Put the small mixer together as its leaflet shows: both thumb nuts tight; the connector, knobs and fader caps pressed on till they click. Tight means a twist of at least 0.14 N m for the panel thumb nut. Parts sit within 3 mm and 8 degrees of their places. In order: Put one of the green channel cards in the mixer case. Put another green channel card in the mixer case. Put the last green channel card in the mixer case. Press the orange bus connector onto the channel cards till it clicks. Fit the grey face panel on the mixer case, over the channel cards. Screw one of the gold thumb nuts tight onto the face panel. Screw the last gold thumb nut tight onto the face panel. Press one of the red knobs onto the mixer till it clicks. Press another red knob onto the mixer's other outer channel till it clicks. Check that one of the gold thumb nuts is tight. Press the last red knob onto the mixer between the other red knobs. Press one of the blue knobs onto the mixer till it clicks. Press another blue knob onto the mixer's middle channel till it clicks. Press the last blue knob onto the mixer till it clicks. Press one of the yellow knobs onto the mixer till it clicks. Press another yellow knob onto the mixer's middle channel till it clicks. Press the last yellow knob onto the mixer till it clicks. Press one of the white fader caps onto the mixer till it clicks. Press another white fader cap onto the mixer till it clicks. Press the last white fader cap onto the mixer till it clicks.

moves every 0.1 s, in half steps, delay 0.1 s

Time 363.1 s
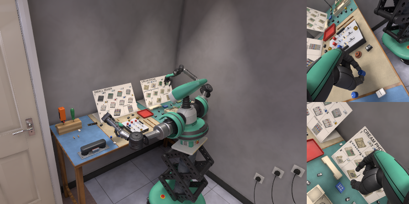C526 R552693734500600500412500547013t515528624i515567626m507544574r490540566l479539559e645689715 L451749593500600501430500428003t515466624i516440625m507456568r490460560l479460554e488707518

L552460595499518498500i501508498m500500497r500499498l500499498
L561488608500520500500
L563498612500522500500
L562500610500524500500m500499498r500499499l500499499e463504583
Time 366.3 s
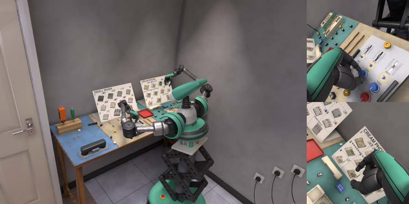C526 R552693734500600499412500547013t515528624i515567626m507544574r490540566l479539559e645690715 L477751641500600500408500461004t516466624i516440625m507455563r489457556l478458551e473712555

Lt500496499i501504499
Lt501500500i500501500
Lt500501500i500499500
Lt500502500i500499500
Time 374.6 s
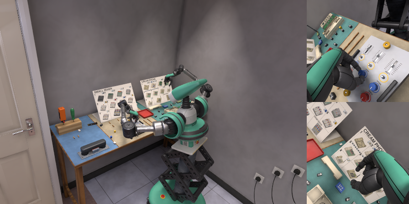C526 R552693734500600499412500547013t515528624i515567626m507544574r490540566l479539559e645690715 L477750640500600500408500461004t515467624i516439626m507457568r490460561l478459555e473711555

hold
Lt501495499i501505499
Lt500498500i500501500
Lt500501500i500499500
Lt500501500i500499500
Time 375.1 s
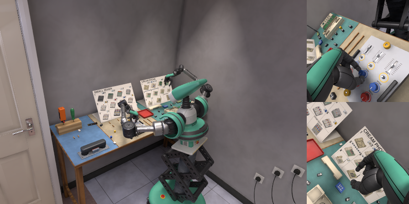C526 R552693734500600499412500547013t515528624i515567626m507544574r490540566l479539559e645690715 L477750640500600500408500461005t515468625i516439626m507456567r490459560l478459554e473711555

Lt500502500i500498500
Lt500503500i499497500
Lt500506500i499494500m500501501r500501501l500500501
Li499494499m500501503r500500502l501501503
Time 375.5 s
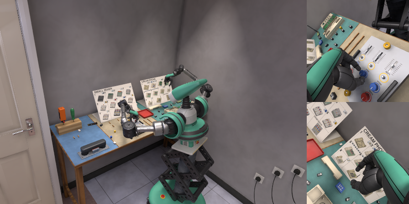C526 R552693734500600499412500547013t515528624i515567626m507544574r490540566l479539559e645690715 L477750640500600500408500461009t515470625i515436626m507456567r490459560l478459554e473711555

Li500496499m500501505r500499503l501502503
Li500499500m499500505r500499503l501502503
Lm499500502r500500502l500501502
Li500501500m500500502r500500502l500500502
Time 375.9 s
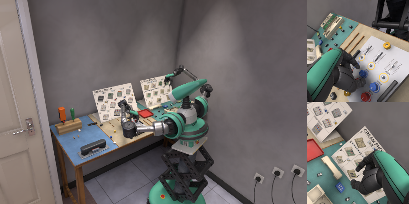C526 R552693734500600499412500547013t515528624i515567626m507544574r490540566l479539559e645690715 L477750640500600500408500461015t515474625i515431626m506457572r490459564l479461558e473711555

L500496500
L502488499r500501501
L498476497500496500500m500499501r500501501
L486462485500486500500
L468454469500472500500r500500501e504474462
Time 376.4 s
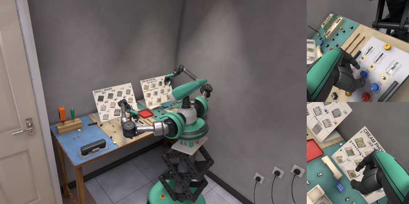C526 R552693734500600499412500547013t515528624i515567626m507544574r490540566l479539559e645690715 L477748640500600500408500461015t515474625i515432625m507457574r490459565l479461559e473711554

L442464444500452500500
L421480422500434500500
L409494411500422500500
L407498408500418500500
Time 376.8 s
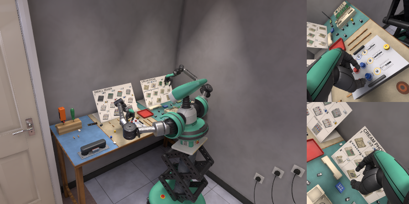C526 R552693734500600499412500547013t515528624i515567626m507544574r490540566l479539559e645690715 L467741631500600500424500435015t515474625i515432625m507456574r490460566l479461559e476707541

L406500411500418500500
L405500409500418500500
L408504409500420500500
L414510415498424501500
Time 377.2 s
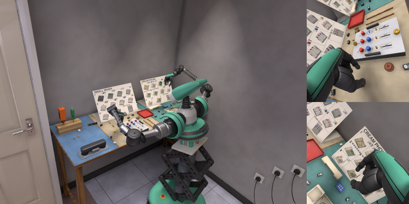C526 R552693734500600499412500547013t515528624i515567626m507544574r490540566l479539559e645690715 L447741613500600500472500404015t515474625i515432625m507456574r490460566l479461559e485706523

L434530435498442501500
L457548459499464503500
L481548481499484503500
L494536494
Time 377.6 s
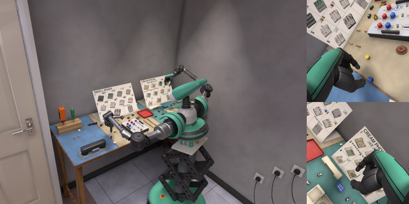C526 R552693734500600499412500547013t515528624i515567626m507544574r490540566l479539559e645690715 L434746599500600500514500401015t515474625i515432625m507456574r490460566l479461559e491705514

hold
L503506501500500500500
hold
hold
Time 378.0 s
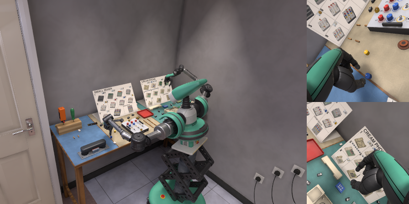C526 R552693734500600499412500547013t515528624i515567626m507544574r490540566l479539559e645690715 L433751598500600500516500401015t515474625i515432625m507456574r490460566l479461559e492705514

hold
L500502500
L502508499
L502518496500502500500
L504526495
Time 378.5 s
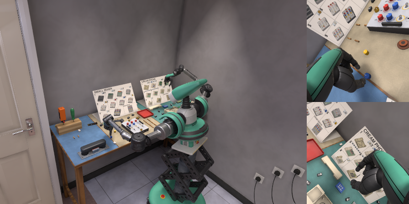C526 R552693734500600499412500547013t515528624i515567626m507544574r490540566l479539559e645690715 L433752598500600500516500401015t515474625i515432625m507456574r490460566l479461559e492705514

L502530496
L502530499
L500522500
L500514500
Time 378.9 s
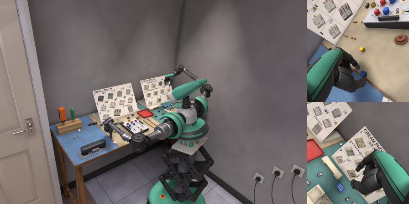C526 R552693734500600499412500547013t515528624i515567626m507544574r490540566l479539559e645690715 L433758598500600500515500401015t515474625i515432625m507456574r490460566l479461559e492706513

L500506500
hold
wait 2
Lt500494500i500505500
hold
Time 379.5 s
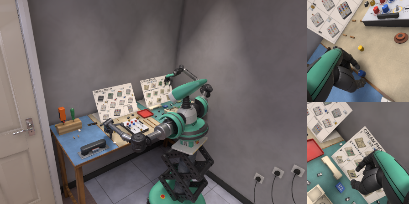C526 R552693734500600499412500547013t515528624i515567626m507544574r490540566l479539559e645690715 L433759598500600500515500401015t515474625i515432625m507456574r490460566l479461559e492706513

Lt500494500i500506500
Lt500494500i501506500
Lt500494500i501506500
Lt500498499i500502499
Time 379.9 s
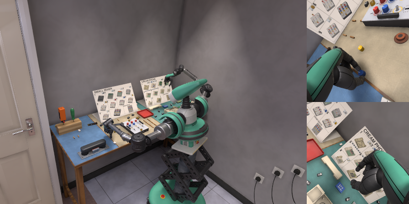C526 R552693734500600499412500547013t515528624i515567626m507544574r490540566l479539559e645690715 L433759598500600500515500401005t515468625i515438626m507456574r490460566l479461559e492706513

Lt501494498i501506498m500500499r500500499l500500499
Lt501491497i501509497m500500497r500500497l501500497
L502494499t501491497
L502482499t501490497i502509497m500500497r500500497l501499497
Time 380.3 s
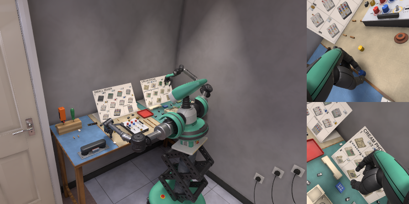C526 R552693734500600499412500547013t515528624i515567626m507544574r490540566l479539559e645690715 L433759598500600500515500401003t515467625i516440626m507456573r490460565l479461558e492706513

L506462501t501491497m500500497r500500497
L510440505m500500497l500500498
L535432513500504500500i501509497m500500497r500500497l500500498
L573440524500506500500
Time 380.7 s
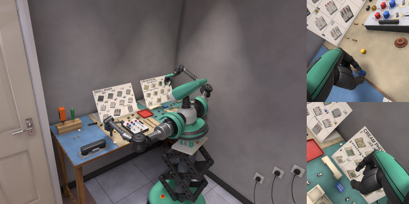C526 R552693734500600499412500547013t515528624i515567626m507544574r490540566l479539559e645690715 L434753598500600500515500401003t515466624i516440625m507456569r490460561l479460555e493705513

L604460535500508500500m500500497r500499497l500499498
L622482540500510500500
L623494549502512499500m500500497r499499498l500499498
L617500560501512497500
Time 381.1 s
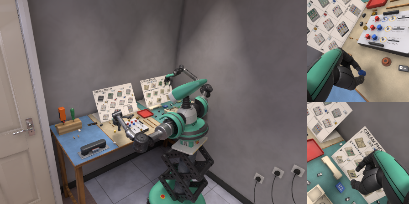C526 R552693734500600499412500547013t515528624i515567626m507544574r490540566l479539559e645690715 L453744604499600500510500401003t515466624i516440625m507456566r491459558l479459553e497703509

L603502578501510497500m500499498r499499499l500499499
L583502599499510498500e443514556
L564500613500512500500e429514582
L552498621500512500500r500499499e425512598
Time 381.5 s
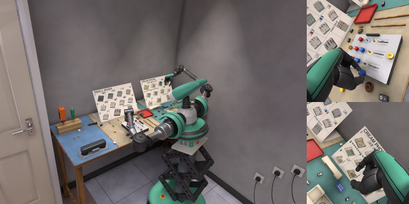C526 R552693734500600500412500547013t515528624i515567626m507544574r490540566l479539559e645689715 L474744619500600500503500400003t515466624i516440625m507455563r490458557l478458551e492704514

L544502612502510499500
L537500598502508499500
L526498574
L517498548503502501500
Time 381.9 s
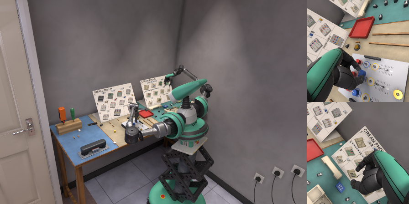C526 R552693735500600499412500547013t515528624i515567626m507544574r490540566l479539559e645690715 L483744641500600499495499400004t515466624i516440625m507455563r490457556l478458551e479707534

L509498525503502501500
L504500509
hold
hold
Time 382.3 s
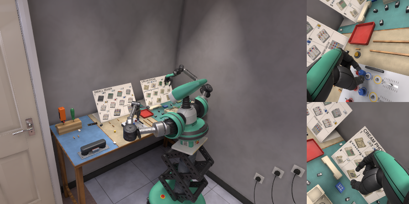C526 R552693734500600500412500547013t515528624i515567626m507544574r490540566l479539559e645690715 L485744648500600500494500400004t515466624i516440625m507455563r490457556l478458551e476707540

hold
L500506496500498500500
L498514494500496500500
L498518494500496500500
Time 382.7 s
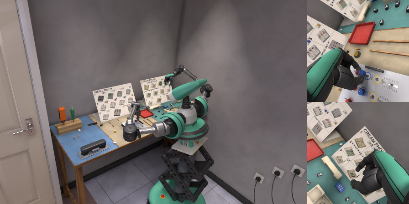C526 R552693734500600499412500547013t515528624i515567626m507544574r490540566l479539559e645690715 L485745648500600500495500400004t515466624i516440625m507455563r490457556l478458551e476708540

L500516496
L500510500
L498506501
L499506503
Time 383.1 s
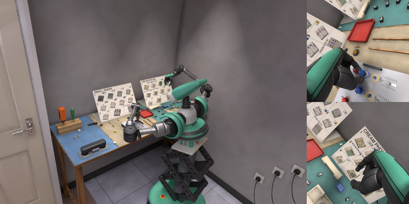C526 R552693734500600499412500547013t515528624i515567626m507544574r490540566l479539559e645690715 L485748647500600500496500400004t515466624i516440625m507455563r490457556l478458551e477709539

L498506501
L498506501t502491498
L500504500
L502506499
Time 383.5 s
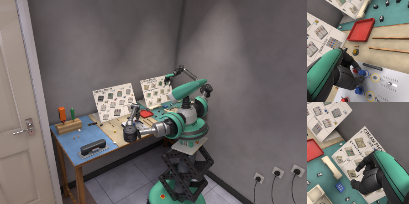C526 R552693734500600499412500547013t515528624i515567626m507544574r490540566l479539559e645690715 L485749647500600500496500400004t516466624i516440625m507455563r490457556l478458551e477709539

L502506499
L500508500
L500506500
L500504500
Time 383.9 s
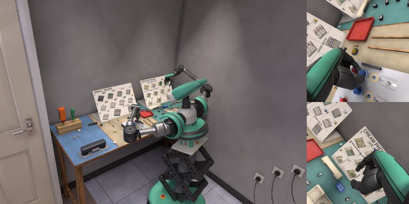C526 R552693734500600499412500547013t515528624i515567626m507544574r490540566l479539559e645690715 L485750647500600500496500400004t516466625i516440625m507455563r490457556l478458551e477709539

hold
hold
Lt501493498i501506498
Lt500498499i500502499
Lt500501500i500499500
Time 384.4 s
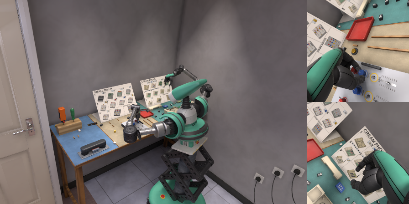C526 R552693734500600499412500547013t515528624i515567626m507544574r490540566l479539559e645690715 L485751647500600500496500400004t516466625i516440625m507455563r490457556l478458551e477710539

Lt500501500i500499500
Lt500502500i500498500
Lt500502500i500498500
Lt500505500i500496500m500500502r500501501l500501501
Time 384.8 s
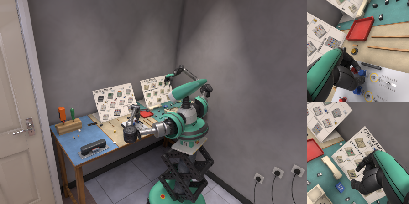C526 R552693734500600499412500547013t515528624i515567626m507544574r490540566l479539559e645690715 L485751647500600500496500400007t516469625i516438625m507455563r490457556l478458551e477710539

Lm500499504r500503503l500500503
Li499498500m500500505r500502506l500501504
Lt499501500i499499500m499500505r500501504
Lm500503505r500500503l501502504
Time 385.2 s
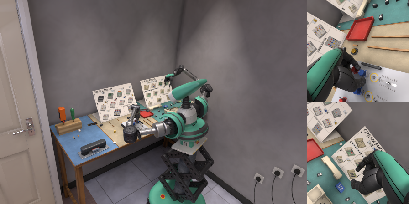C526 R552693734500600499412500547013t515528624i515567626m507544574r490540566l479539559e645690715 L485751647500600500496500400013t516473625i515434625m507455568r490460561l478459555e477710539

Lm500502504r500500502
L500498500m500501504r500500502l501501503
L500492500r500500502
L500484500r500500502l500500502
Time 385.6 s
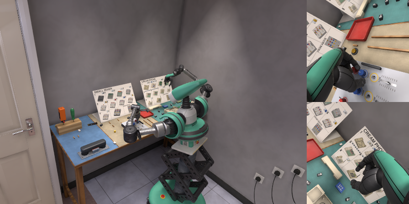C526 R552693734500600499412500547013t515528624i515567626m507544574r490540566l479539559e645690715 L485751647500600500496500400013t515473625i515434625m507457573r490460564l479461558e477710539

L502482499r500500502
L502482499
hold
L500494500
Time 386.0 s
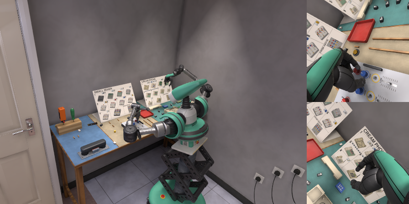C526 R552693734500600499412500547013t515528624i515567626m507544574r490540566l479539559e645690715 L485747647500600500496500400013t515473625i515434625m506457574r490460566l478461560e477709539

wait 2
Lt500494500i500505500
hold
Lt500494500i500505500
Lt500495500i501505500
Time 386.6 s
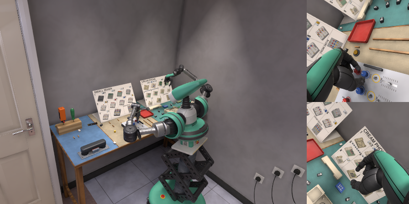C526 R552693734500600499412500547013t515528624i515567626m507544574r490540566l479539559e645690715 L485747647500600500496500400007t515469625i515437626m506457574r490460566l478461560e477709539

Lt500495500i501505500
Lt500495500i501505500
Lt500495500i500505500
Lt500494500i500505500
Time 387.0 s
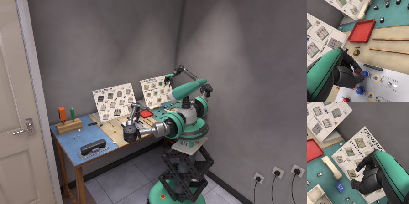C526 R552693734500600499412500547013t515528624i515567626m507544574r490540566l479539559e645690715 L485747647500600500496500400000t515463625i516443626m506457574r490460566l478461560e477709539

Lt500496500i500505500
Lt500494498i501506498l501500499
L501502502497500499500t501489496i502511496m500500497r500500497l501500497
L502504503t500491497i501508497
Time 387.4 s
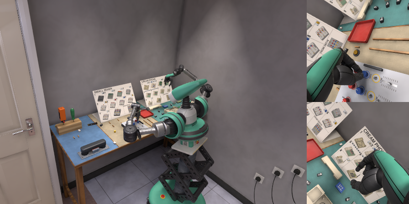C526 R552693734500600499412500547013t515528624i515567626m507544574r490540566l479539559e645690715 L485747647500600500496500400000t515459625i516448626m506457574r490460566l479461560e477709539

L504508502t500497499i500500501m500500497r500500497l500500497
L503510501t500497499m500500499r500499500l500499500
L502512499t500497499i500499500m500500501r500499502l500500501
L500514500t501492498i501505499
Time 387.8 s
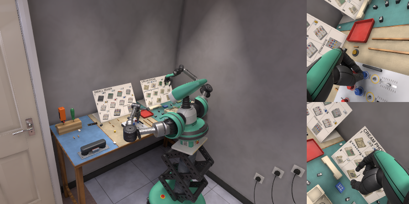C526 R552693734500600499412500547013t515528624i515567626m507544574r490540566l479539559e645690715 L485748648500600499496499400000t514460625i517449626m506457571r490460563l479460556e476709540

L500518500t501489497i501508497m500500499r500500499l500500499
L500524500t502483495i502513495m500500497r500500497
L500526500m500500497l501500498
Lm500500497r500500497l501499498
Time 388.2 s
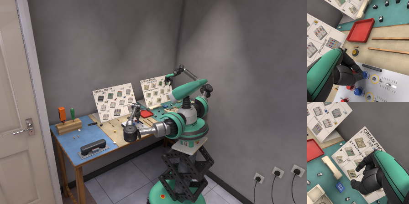C526 R552692734500600500412500547013t515528624i515567626m507544574r490540566l479539559e645690715 L486749648500600500496500400000t514460625i517449625m506457570r490459563l478460557e476709540

L498520501m500500497r500500497l501499498
L498512501m500500497l500500498
L498504501m500500497r500499497l500500498
L500496500l500500498e501490497
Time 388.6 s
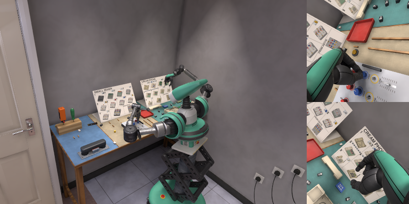C526 R552693734500600500412500547013t515528624i515567626m507544574r490540566l479539559e645690715 L486749648500600500496500400000t514459625i517449626m506457566r490459559l479460554e476709540

L500492500m500499498r500499498l500499498
L500490500
L500492500t501493498i501507498m500499501r499499500l500499500
Lm500500503r500500502l500500502
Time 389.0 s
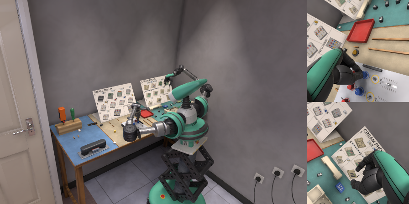C526 R552693734500600499412500547013t515528624i515567626m507544574r490540566l479539559e645689715 L486748648500600499496499400000t514458625i517449626m506456564r490458557l478459552e476708540

Lm500501504r500500503l501501503
Lt502492497m500501503r500501503
Lm500500502l501501502
Lt502491497i502508497r500500501
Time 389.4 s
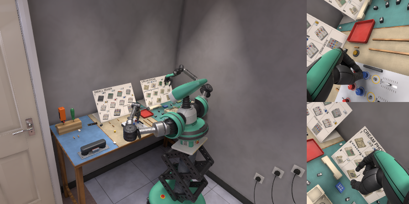C526 R552693734500600499412500547013t515528624i515567626m507544574r490540566l479539559e645689715 L485747648500600499496499400000t514459625i517448626m506456568r490459560l479460554e476708540

Lt501493498i501507498m500500499r500499499l500500499
Lt501495499i501504499m500500499r500499500l500500499
Lt501500499i500500499m500500501r500500501l500500501
Lt501508499i499492500m500500505r500500502l500500503
Lt501514499i498486500m500500506r500500502l500500503
Li498485500m500500505r500500502l500500503
